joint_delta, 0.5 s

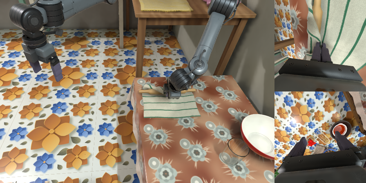R joints 18 2 6 78 4 -96 -10, 531 -309 243, 0 0 -100, 0 100 0, 94. L joints -9 -8 2 67 -32 -82 -33, 212 98 34, -42 -22 -88, 78 41 -47, 7. Torso joints 372. Base. Camera 890 206 698, -66 -27 -70, -42 91 4

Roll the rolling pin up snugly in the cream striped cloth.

R500500500499500500500500 L502501502502500498500507 B500500500
